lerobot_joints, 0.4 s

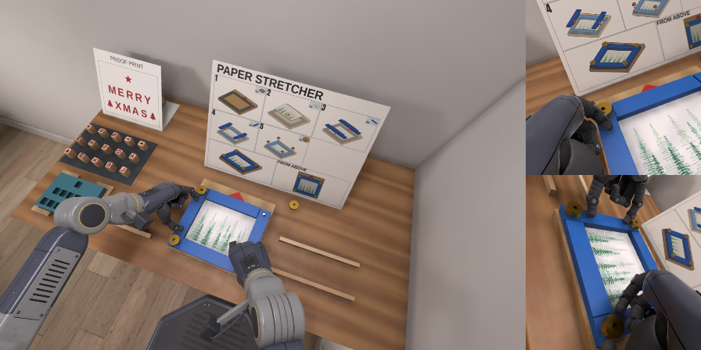R joints -43 -18 16 106 17 -53 -20, 333 -55 834, 0 0 -100, 73 69 0, 19, tips 17 23 107, 17 70 108, 6 43 74, -10 40 66, -21 39 59. L joints 3 -11 2 100 31 -55 -9, 410 127 846, -1 -42 -91, -100 3 0, 46, tips 16 -6 123, 15 -90 124, 7 -43 74, -10 -40 66, -21 -39 59. Torso joints 686. Base. Camera 261 -104 1470, 45 12 -88, 33 -94 4
{"right_j1.pos": -42.6, "right_j2.pos": -18.1, "right_j3.pos": 16.2, "right_j4.pos": 106.3, "right_j5.pos": 16.9, "right_j6.pos": -53.4, "right_j7.pos": -20.4, "right_grip.pos": 20, "right_thumb_x.pos": 16.7, "right_thumb_y.pos": 23.0, "right_thumb_z.pos": 106.5, "right_index_x.pos": 17.2, "right_index_y.pos": 70.3, "right_index_z.pos": 107.6, "right_middle_x.pos": 6.3, "right_middle_y.pos": 43.3, "right_middle_z.pos": 74.1, "right_ring_x.pos": -9.5, "right_ring_y.pos": 40.0, "right_ring_z.pos": 65.7, "right_little_x.pos": -21.3, "right_little_y.pos": 38.9, "right_little_z.pos": 59.1, "left_j1.pos": 2.9, "left_j2.pos": -11.4, "left_j3.pos": 2.4, "left_j4.pos": 99.7, "left_j5.pos": 30.5, "left_j6.pos": -54.8, "left_j7.pos": -8.6, "left_grip.pos": 48, "left_thumb_x.pos": 16.5, "left_thumb_y.pos": -5.7, "left_thumb_z.pos": 123.3, "left_index_x.pos": 14.8, "left_index_y.pos": -89.7, "left_index_z.pos": 123.9, "left_middle_x.pos": 6.6, "left_middle_y.pos": -43.4, "left_middle_z.pos": 73.7, "left_ring_x.pos": -10.3, "left_ring_y.pos": -40.3, "left_ring_z.pos": 65.7, "left_little_x.pos": -21.4, "left_little_y.pos": -39.3, "left_little_z.pos": 59.5, "t1.pos": 686.2, "forward.pos": 0.0, "left.pos": 0.0, "turn_left.pos": 0.0}

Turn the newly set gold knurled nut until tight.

{"right_j1.pos": -42.6, "right_j2.pos": -18.0, "right_j3.pos": 16.2, "right_j4.pos": 106.2, "right_j5.pos": 16.9, "right_j6.pos": -53.6, "right_j7.pos": -20.3, "right_grip.pos": 0, "right_thumb_x.pos": 17.9, "right_thumb_y.pos": 33.9, "right_thumb_z.pos": 103.6, "right_index_x.pos": 18.4, "right_index_y.pos": 60.0, "right_index_z.pos": 104.8, "right_middle_x.pos": 6.3, "right_middle_y.pos": 43.2, "right_middle_z.pos": 72.1, "right_ring_x.pos": -9.5, "right_ring_y.pos": 41.0, "right_ring_z.pos": 63.7, "right_little_x.pos": -21.2, "right_little_y.pos": 38.7, "right_little_z.pos": 58.8, "left_j1.pos": 2.8, "left_j2.pos": -11.7, "left_j3.pos": 2.2, "left_j4.pos": 98.6, "left_j5.pos": 30.6, "left_j6.pos": -53.6, "left_j7.pos": -9.1, "left_grip.pos": 32, "left_thumb_x.pos": 13.5, "left_thumb_y.pos": -13.2, "left_thumb_z.pos": 123.3, "left_index_x.pos": 14.4, "left_index_y.pos": -86.2, "left_index_z.pos": 123.9, "left_middle_x.pos": 6.6, "left_middle_y.pos": -43.4, "left_middle_z.pos": 73.8, "left_ring_x.pos": -10.4, "left_ring_y.pos": -40.4, "left_ring_z.pos": 65.6, "left_little_x.pos": -21.2, "left_little_y.pos": -38.5, "left_little_z.pos": 59.5, "t1.pos": 685.6, "forward.pos": 0.1, "left.pos": 0.0, "turn_left.pos": 0.0}
